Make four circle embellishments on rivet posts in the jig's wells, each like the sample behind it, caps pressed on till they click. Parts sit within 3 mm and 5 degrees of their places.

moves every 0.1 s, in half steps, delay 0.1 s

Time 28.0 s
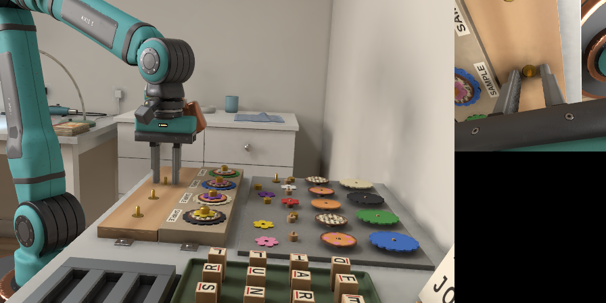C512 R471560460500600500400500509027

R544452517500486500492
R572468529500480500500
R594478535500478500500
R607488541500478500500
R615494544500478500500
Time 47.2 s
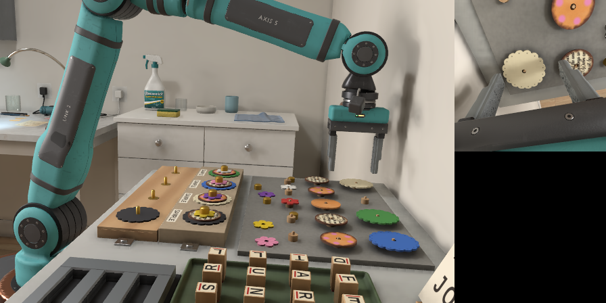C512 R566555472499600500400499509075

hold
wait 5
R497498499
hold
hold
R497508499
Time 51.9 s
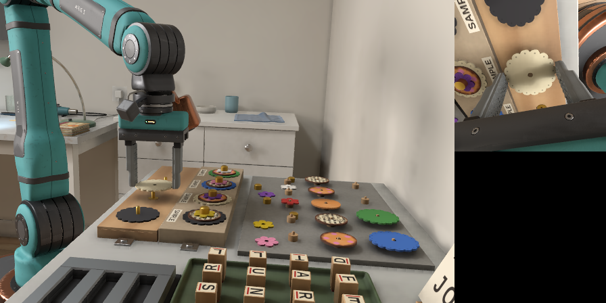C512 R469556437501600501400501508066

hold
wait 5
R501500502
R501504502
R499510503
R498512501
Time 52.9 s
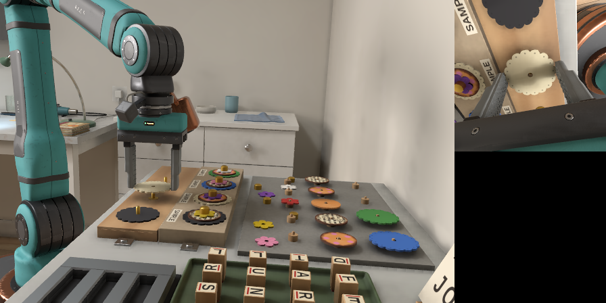C512 R469556437500600500400500508066

R498510501
hold
hold
hold
R499508503
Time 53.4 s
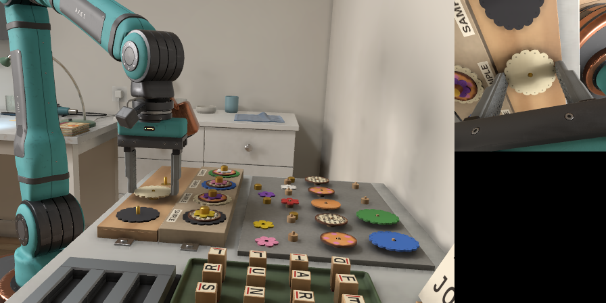C512 R469558437500600500400500508066

R499516503
R499516503
R498508501500498500504
hold
R498500501
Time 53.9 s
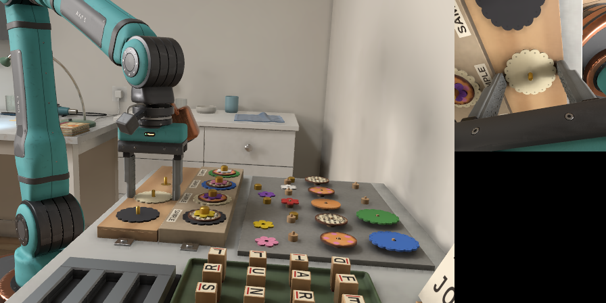C512 R469561437500600500400500508070

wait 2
R498478501
R502456499
R522442491
R548446481500500500505
R580462468
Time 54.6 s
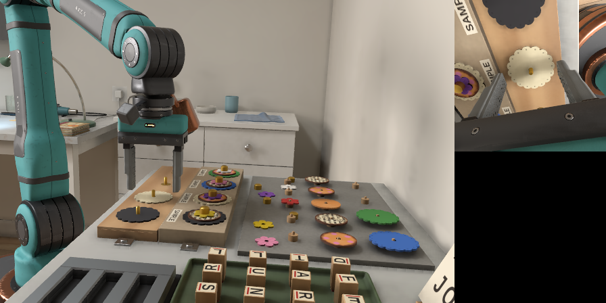C512 R469557437500600500400500507070

R602478459500502500500
R617488453
R624494450
R626496449
R628498448
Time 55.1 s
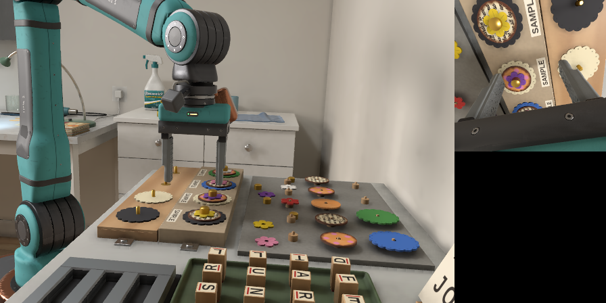C512 R490551428500600500400500508075

R629498450
R629498450
R627498451
R626498449
R626498449
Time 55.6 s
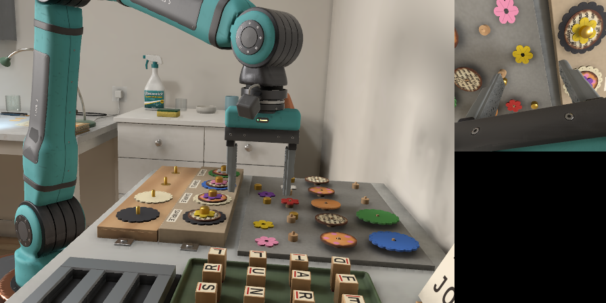C512 R516551417500600501400500508075

R626498449
R627498451
R625500452
R619506454
R609516456
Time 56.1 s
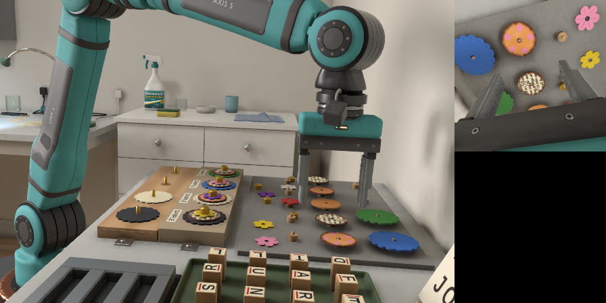C512 R543551406500600501400500509075

R588530467499502498500
R564540476
R536532488
R516518496
hold
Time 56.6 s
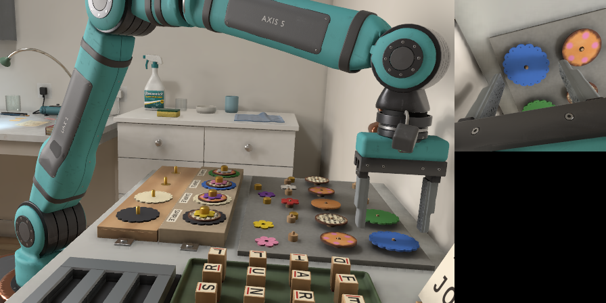C512 R560556399500600501400500509075

hold
R500508500
R500518500
R500520500
R499516503
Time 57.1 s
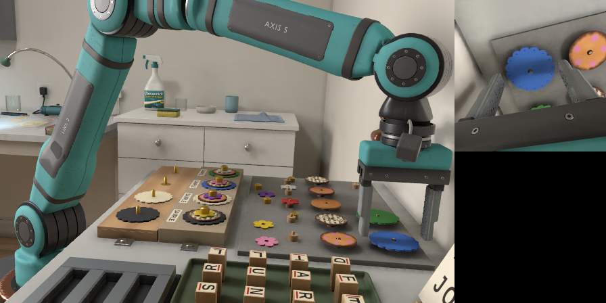C512 R561560398500600500400500509075

hold
hold
hold
R498496501500500500488
hold
hold
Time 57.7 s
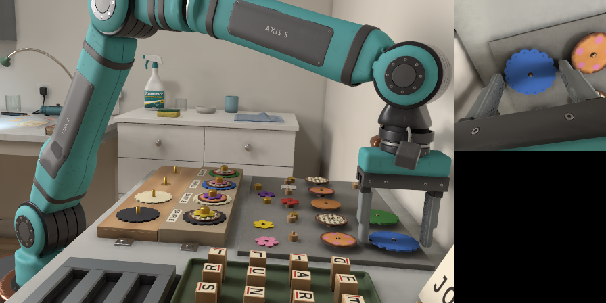C512 R561561398501600500400500509075

R499498503
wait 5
R500498504
hold
hold
R499478503
R495458504
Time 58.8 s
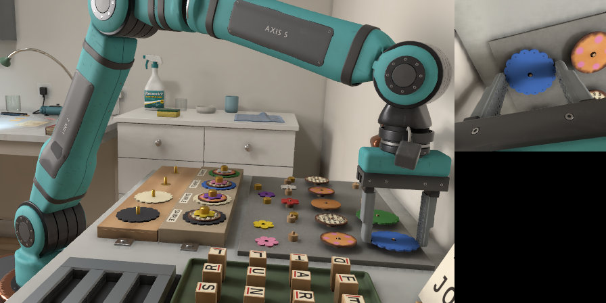C512 R561561398500600500400500509066

R478442515
R456440531
R427452549
R407468563
R395484571
